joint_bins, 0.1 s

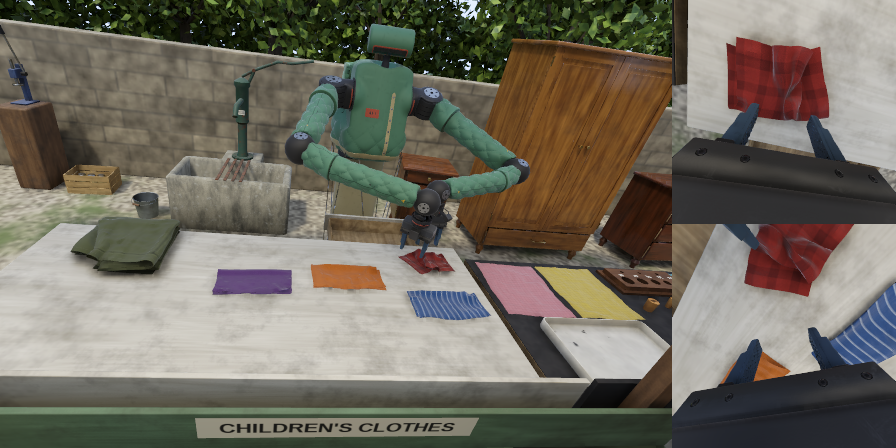R joints 75 19 -87 79 84 -87 -83, 837 43 918, -14 4 -99, 59 80 -5, 66. L joints 63 43 -81 111 60 -84 69, 720 147 885, 15 0 -99, 3 -100 0, 68. Torso joints 763. Base. Camera 1838 -406 1565, -86 14 -48, 9 99 12

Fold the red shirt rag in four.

129 125 126 125 131 128 116 152 128 128 128 130 126 128 129 158 128 128 128 128
